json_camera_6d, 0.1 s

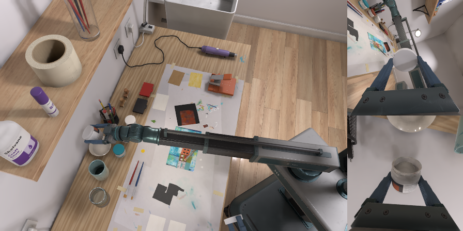R -385 85 1183, -94 4 33, -14 87 -48, 66. L 221 386 936, -26 -85 46, 26 -52 -81, 66. Camera 1252, 1 -48 -88
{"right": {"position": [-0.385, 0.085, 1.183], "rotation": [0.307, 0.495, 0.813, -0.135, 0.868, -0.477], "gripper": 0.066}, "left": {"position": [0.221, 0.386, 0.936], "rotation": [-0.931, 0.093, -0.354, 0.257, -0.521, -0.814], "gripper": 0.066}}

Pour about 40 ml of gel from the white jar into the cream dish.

{"right": {"position": [-0.385, 0.085, 1.182], "rotation": [0.299, 0.535, 0.790, -0.152, 0.844, -0.515], "gripper": 0.056}, "left": {"position": [0.221, 0.386, 0.936], "rotation": [-0.931, 0.092, -0.353, 0.258, -0.520, -0.814], "gripper": 0.056}}
